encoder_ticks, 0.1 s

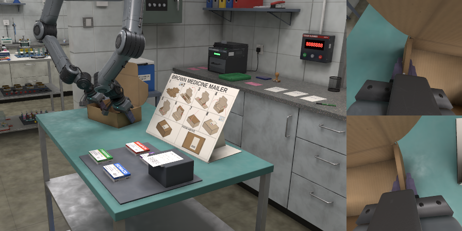R joints -21 18 -71 79 53 -27 32, 132 -81 28, 55 1 -83, 1 -100 0, 14. L joints -13 29 -83 83 54 -34 45, 144 150 29, 55 1 -84, 1 -100 0, 13. Torso joints 756. Base. Camera -970 -1337 560, 72 63 -29, 67 -75 1
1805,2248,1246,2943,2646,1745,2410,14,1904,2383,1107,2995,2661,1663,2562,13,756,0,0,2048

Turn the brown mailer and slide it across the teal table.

1803,2244,1246,2935,2653,1751,2414,7,1904,2381,1101,2988,2663,1674,2558,0,756,1,-2,1989
